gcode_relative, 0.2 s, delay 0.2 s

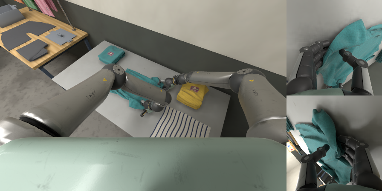R 652 -154 837, 27 58 -77, -44 -63 -64, 25, tips 0 -22 145, 23 19 147, 0 20 147, -23 20 147. L 455 -12 835, 36 30 -88, 61 64 47, 24, tips 0 22 144, 23 -20 147, 0 -20 146, -23 -20 147. Base. Head 0 60. Camera 123 -2 1594, 49 0 -87, 0 -100 0

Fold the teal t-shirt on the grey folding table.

T1 G91 G1 X-5.6 Y-10.6 Z7.6 A0.0 B0.0 C0.0 S24.3
T2 G91 G1 X-7.7 Y-7.6 Z11.0 A0.0 B0.0 C0.0 S25.0
